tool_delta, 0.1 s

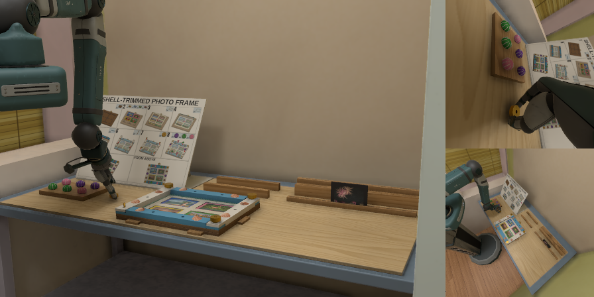R -335 430 1519, 37 92 9, -25 0 97, 11, tips 15 27 124, 15 63 125, 7 44 64. Base. Camera 1259, 0 19 98, 100 1 0

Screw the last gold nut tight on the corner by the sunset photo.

R489479480501500503489t501507498i501494498m500501499
